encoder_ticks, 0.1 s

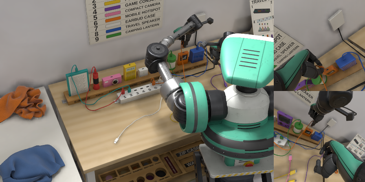R joints 100 32 -80 114 57 -93 79, 502 -22 177, 0 0 -100, 100 -1 0, 10, tips 18 29 106, 17 65 108, 6 44 74, -10 40 66, -21 39 59. L joints 108 20 -95 68 63 -75 70, 690 84 157, 0 -1 -100, -95 -30 0, 0, tips 15 -37 124, 16 -56 126, 6 -45 64, -10 -43 57, -22 -42 51. Torso joints 200. Base. Camera -926 533 1324, 73 -9 -67, -12 -99 1
3182,2415,1142,3349,2693,985,2945,10,18,29,106,17,65,108,6,44,74,-10,40,66,-21,39,59,3274,2273,964,2824,2767,1189,2847,0,15,-37,124,16,-56,126,6,-45,64,-10,-43,57,-22,-42,51,200,0,0,2048

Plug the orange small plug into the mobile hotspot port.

3183,2414,1141,3347,2694,985,2945,10,18,29,106,17,65,107,6,44,74,-10,40,66,-21,40,59,3274,2272,964,2822,2767,1190,2846,0,16,-42,123,17,-50,125,6,-44,66,-10,-42,59,-21,-41,54,200,0,0,2048
